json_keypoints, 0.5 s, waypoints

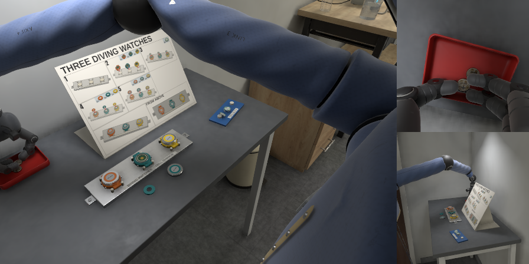R 907 225 890, 0 0 -100, -19 98 0, 13, tips 0 -19 158, 15 16 160, -15 17 160. Base. Camera 109 281 1511, 51 -56 -65, -74 -68 0
{"arm": {"points": [906.3, 225.1, 1010.5, 909.8, 209.2, 890.5, 903.5, 241.6, 890.5], "thumb": [0.0, -19.2, 158.4], "index": [15.2, 16.0, 159.5], "middle": [-15.2, 16.6, 159.9]}, "base": [0.0, 0.0, 0.000]}

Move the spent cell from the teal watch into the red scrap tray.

{"arm": {"points": [905.9, 225.3, 1009.4, 909.9, 206.3, 889.4, 902.4, 244.6, 889.4], "thumb": [0.0, -22.3, 158.7], "index": [15.2, 18.9, 159.5], "middle": [-15.2, 19.6, 159.9]}, "base": [0.1, 0.1, 0.000]}
